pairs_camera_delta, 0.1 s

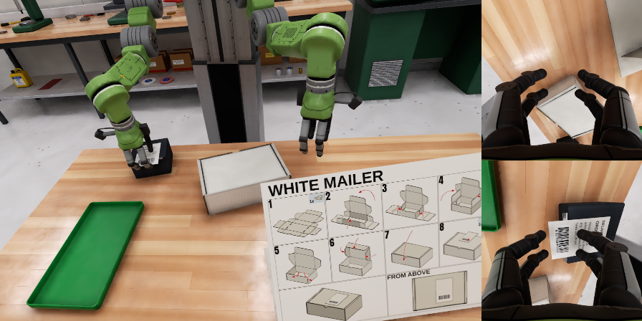R -301 -9 858, 6 60 80, -16 -78 60, 47, tips 18 -32 147, 18 32 147, -18 32 146, -18 -32 147. L 190 -46 703, 10 77 63, -40 61 -68, 47, tips 19 32 147, 18 -31 147, -18 -31 146, -18 31 147. Base. Camera 601, -10 -77 -63

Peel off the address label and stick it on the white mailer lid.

R: position x=+1 y=+3 z=+16 rotation rx=+0.3 ry=+0.0 rz=+0.1 grip=-1 thumb thumb_x=+0 thumb_y=+0 thumb_z=+0 index index_x=+0 index_y=+0 index_z=+0 middle middle_x=+0 middle_y=+0 middle_z=+0 ring ring_x=+0 ring_y=+0 ring_z=+0 | L: position x=+0 y=+0 z=+0 grip=-1 index index_x=+0 index_y=+0 index_z=+0 middle middle_x=+0 middle_y=+0 middle_z=+0 ring ring_x=+0 ring_y=+0 ring_z=+0 | base forward=+0 left=+0 turn_left=+0.0
